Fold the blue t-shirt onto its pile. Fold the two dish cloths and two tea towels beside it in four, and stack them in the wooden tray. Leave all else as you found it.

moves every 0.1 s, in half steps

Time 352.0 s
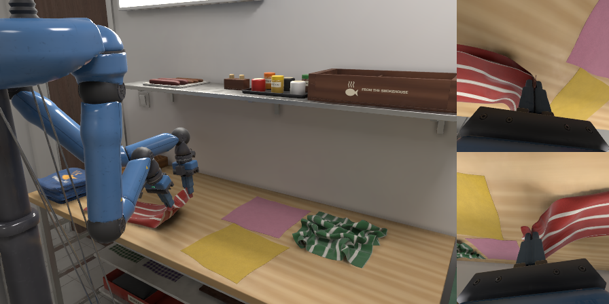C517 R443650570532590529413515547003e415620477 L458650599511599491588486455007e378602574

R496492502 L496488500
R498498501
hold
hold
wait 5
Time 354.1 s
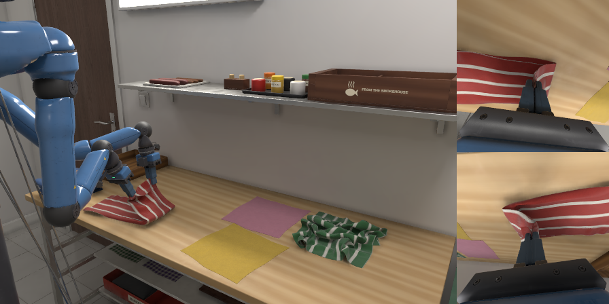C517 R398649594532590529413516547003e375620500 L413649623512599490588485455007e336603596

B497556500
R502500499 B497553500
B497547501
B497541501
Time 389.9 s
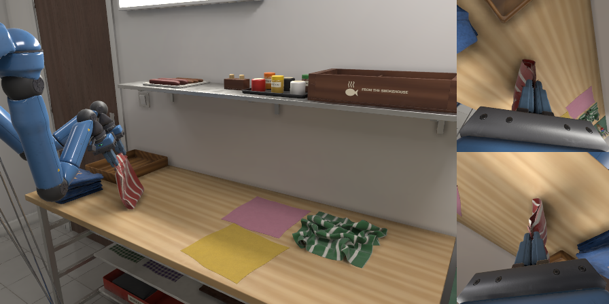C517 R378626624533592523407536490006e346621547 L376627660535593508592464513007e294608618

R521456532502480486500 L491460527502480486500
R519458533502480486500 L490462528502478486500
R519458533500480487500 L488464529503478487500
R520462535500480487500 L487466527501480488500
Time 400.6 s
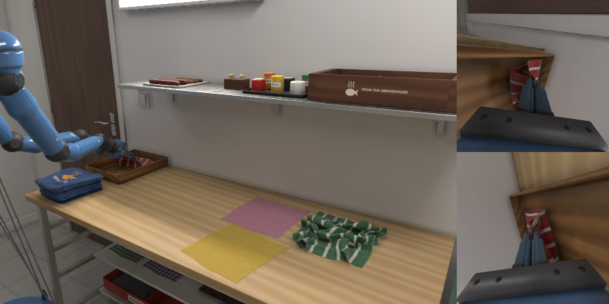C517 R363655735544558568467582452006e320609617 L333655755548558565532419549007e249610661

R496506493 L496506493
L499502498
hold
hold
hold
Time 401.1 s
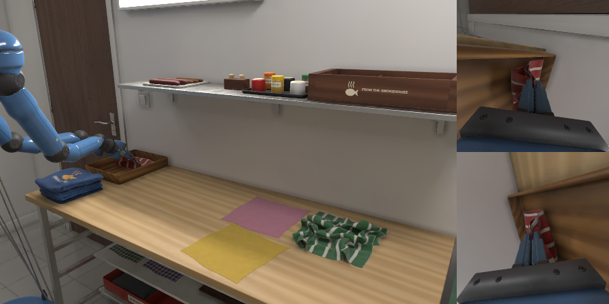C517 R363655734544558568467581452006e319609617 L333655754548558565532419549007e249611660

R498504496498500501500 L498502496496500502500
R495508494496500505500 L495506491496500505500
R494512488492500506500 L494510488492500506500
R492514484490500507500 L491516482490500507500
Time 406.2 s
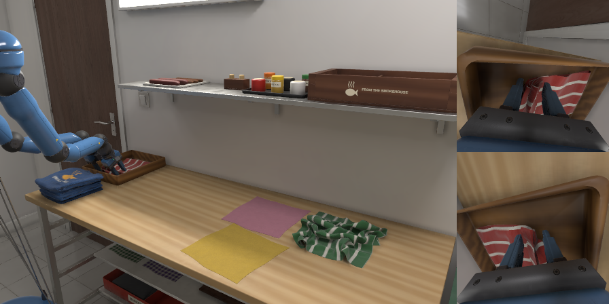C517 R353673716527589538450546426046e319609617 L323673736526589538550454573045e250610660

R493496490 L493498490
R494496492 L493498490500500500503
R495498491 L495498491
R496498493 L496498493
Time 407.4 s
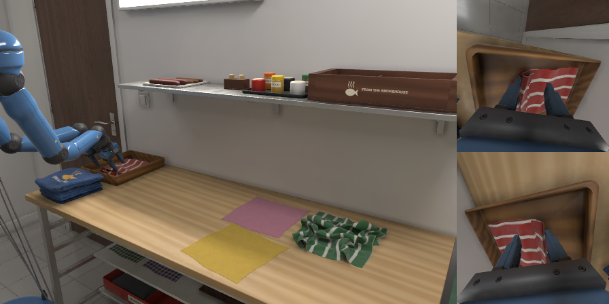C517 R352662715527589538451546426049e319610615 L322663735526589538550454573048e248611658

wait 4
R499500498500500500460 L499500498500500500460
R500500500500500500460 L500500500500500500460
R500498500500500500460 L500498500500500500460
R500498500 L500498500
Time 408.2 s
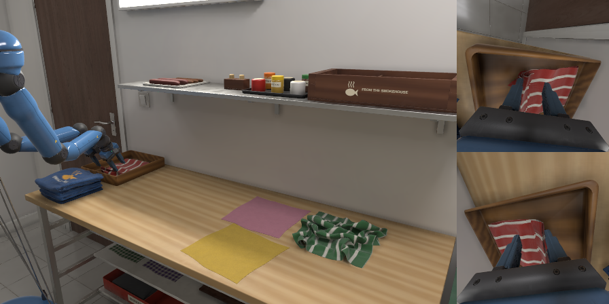C517 R352662715527589538451546426041e319610615 L322663735526589538550454573033e248611658

R500500500500500500465 L500500500500500500473
hold
hold
hold
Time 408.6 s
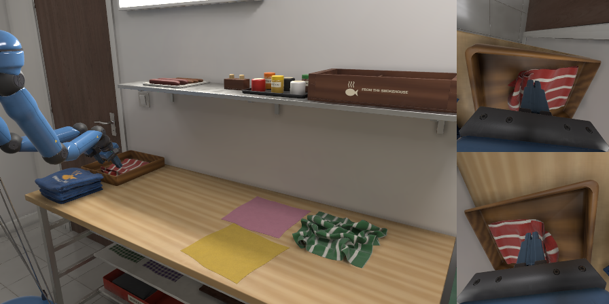C517 R352662715527589538451546426002e319610615 L322663735526589538550454573002e248611658

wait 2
R499498498 L499498498
Re500506500 Le500506500
R500498500e501514502 Le501514502
Re501522502 L500498500e503522501
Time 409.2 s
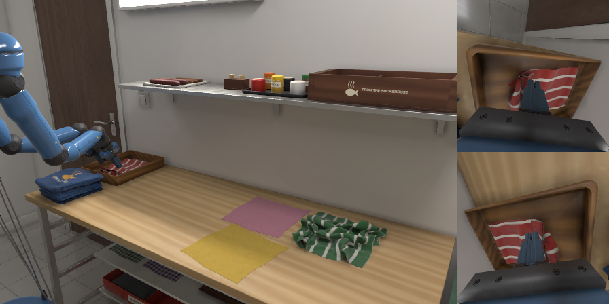C517 R352662715527589538451546426002e319612615 L322663735526589538550454573002e248613658

Re501528502 Le504528503
Re500532504 Le504532503
Re500534504 Le504534503
Re501536506 Le505534504
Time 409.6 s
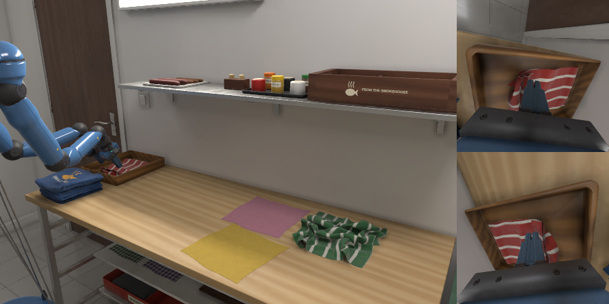C517 R352662715527589538451546426002e319619615 L322663735526589538550454573002e249620659

Re501536506 Le505536506
Re502534508 Le505534506
Re502532508 Le507532505
Re502528508 Le507528505
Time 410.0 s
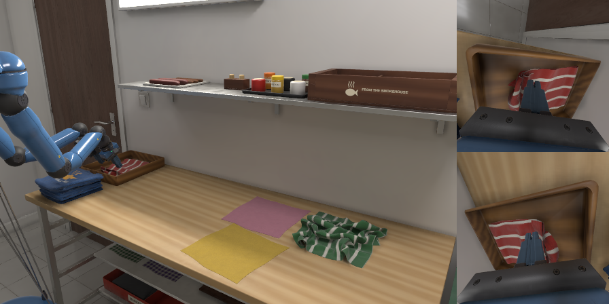C517 R352662715527589538450546426002e319627616 L322663735526589538550454573002e250628659

R500500500e501524506 L500500500e505524506
Re501518506 Le505518504
hold
R499500498e501506502 Le503506501
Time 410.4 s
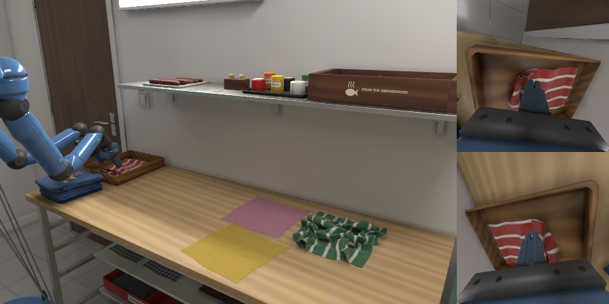C517 R352662715527589538451546426002e319631617 L322663735526589538550454573002e250632660

hold
hold
hold
hold
R500502504498500501500 L501502497500500500505
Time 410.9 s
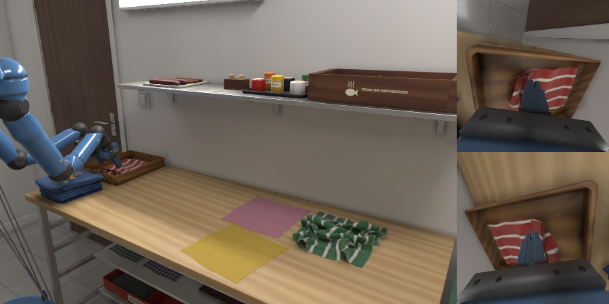C517 R352662715527589538451546426002e319631617 L322663735526589538550454573002e251632660

R502504508496500502500 L502504495500500500508
R505504513494500505500 L503504494498500501500
R505506518492500506500 L503504494498500501509
R505508522492500506500 L504504491
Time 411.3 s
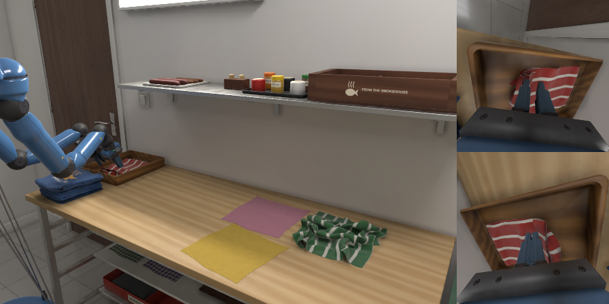C517 R353663717524591534449542425002e321628622 L323663734526589537551455573016e251632660

R507508526490500507500 L505506488500500500507
R507508526488500506500 L505506488498500501500
R505508522488500506500 L505506488498500501507
R504510521488500508500 L504506491
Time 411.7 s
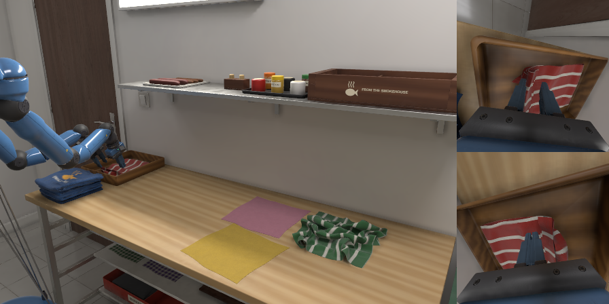C517 R354666723519595525447532421002e324620631 L324665732525590536551456574030e251632659

R505510518488500508500 L503508492499500503507
R503508514488500508500 L503508492
R501508511488500508500 L503506494500500500507
R501508506488500508500 L502506495
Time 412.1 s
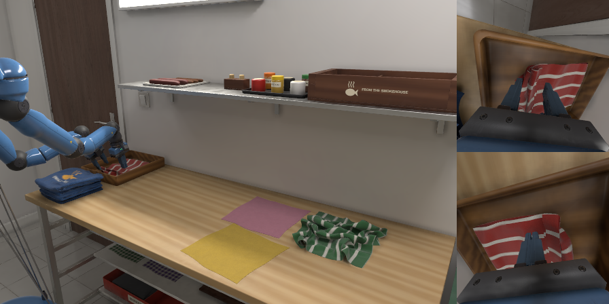C517 R355668727513598516445521419002e327611640 L325667730524590536551456574044e251633658

R501508502490502507500 L501506497498500501500
R500508500 L499506498
R500508500498500501500 L500506500
R500508500 L500508500
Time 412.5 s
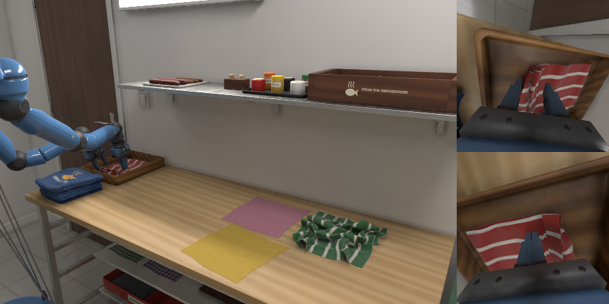C517 R355670727509599512444515418002e328606643 L325668730524590535551457574044e251633658

R500508500 L500506500
R499508498 L499506498
R500508500 L499508498
R500510500 L500508500
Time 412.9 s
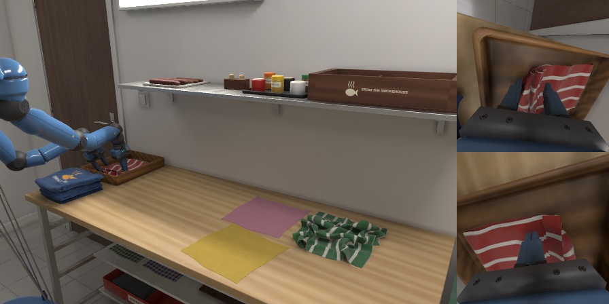C517 R355672727509599512444515418002e329606643 L325670730524590535551457574044e251633658

R500508500 L500508500
R500508500 L500508500
R499508498 L500508500
R499508498 L500506500
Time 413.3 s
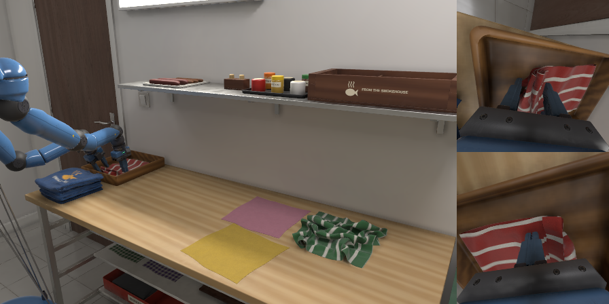C517 R355674727509599512444515418002e329606644 L325672730524590535551457574044e251633658

R500506500 L499504498
R500504500 L499504498
R500502500
L500502500
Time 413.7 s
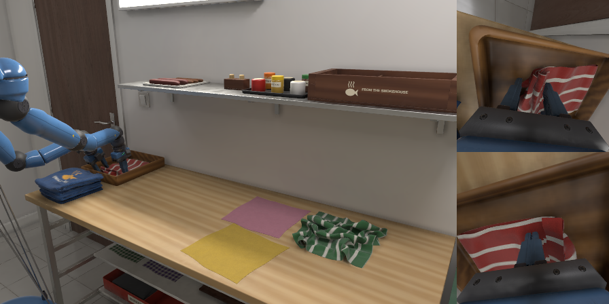C517 R355675727509599512444515418002e329605644 L325673730524590535551457574044e250633658

L500500500
hold
hold
R500504500 L503502501
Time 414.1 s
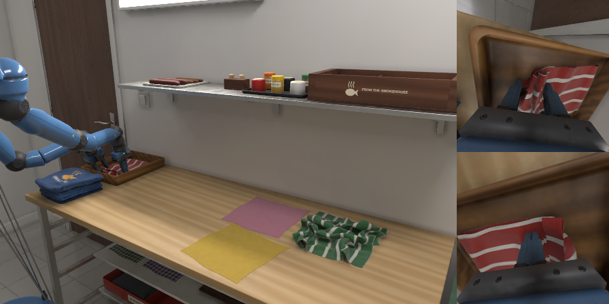C517 R355675727509599512444515418002e329605644 L325673730524590535551457574044e250633658

R500508500 L504506503
R500506500 L504504503
hold
hold
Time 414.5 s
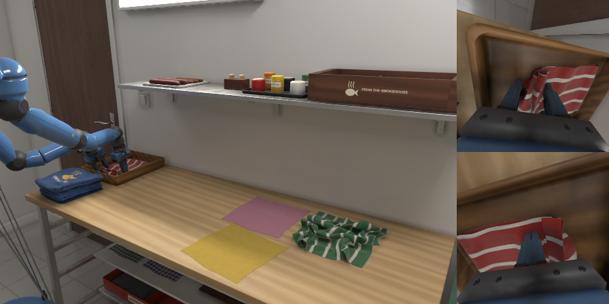C517 R355676727510599512444515418002e329605644 L325673730524590535551457574044e251633658

hold
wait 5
L498502501
L495502498
L489502497
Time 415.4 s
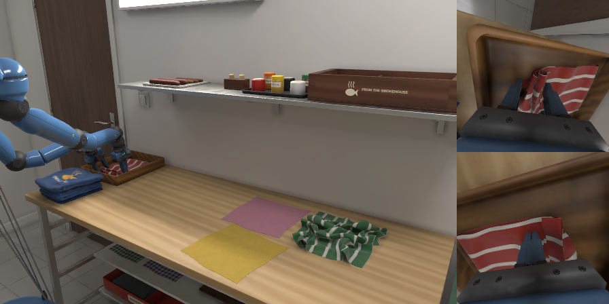C517 R355676727509599512444515418002e329605644 L325673730524590535551457574044e251633658

L484502495
L479502495
L478502493
L478502493
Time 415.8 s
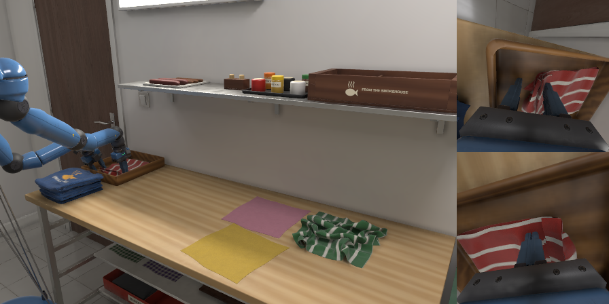C517 R355676727509599512444515418002e329605644 L321673728524590536551457574044e247635656

L478500493
L481500494
L483502493
R499506498500500500500 L487498493
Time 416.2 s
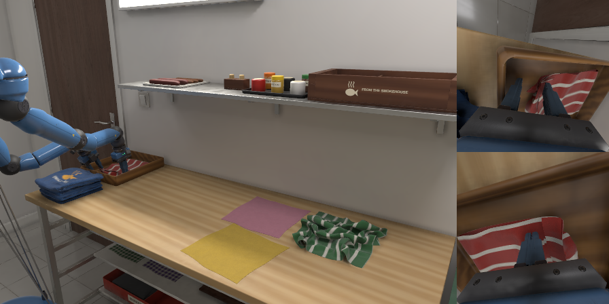C517 R355676727509599512444515418002e329605644 L317673727524590536551457575043e245636654

L491490496
R502506499 L496478497
L500468500
L503478501
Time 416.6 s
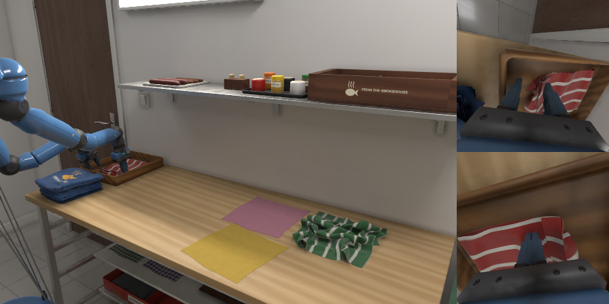C517 R355676727509599512444515418002e329605644 L316668726524590536551457574044e245636654

hold
hold
L501500502
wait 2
L501498502498500501497
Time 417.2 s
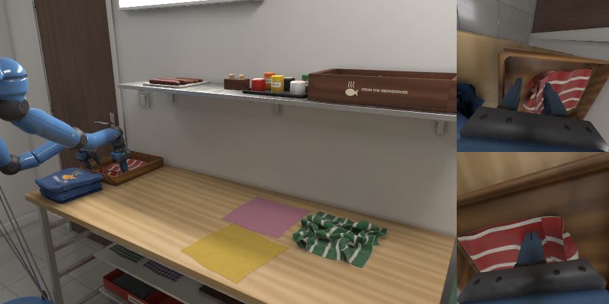C517 R355676727509599512444515418002e329605644 L316668727524590536551457574044e245636654

L502496504495500503490
L504496507491500505500
L506496511488500508480
L507496514485500510500
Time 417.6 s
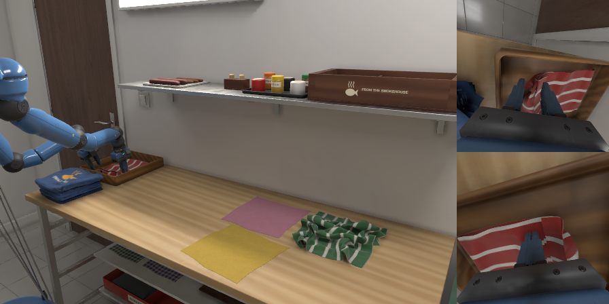C517 R355676727509599512444515418002e329605644 L317667728520593530553464577028e248634658

L512496519483500511489
L514500522484500513500
L517502525484500513495
L525506532485500510500
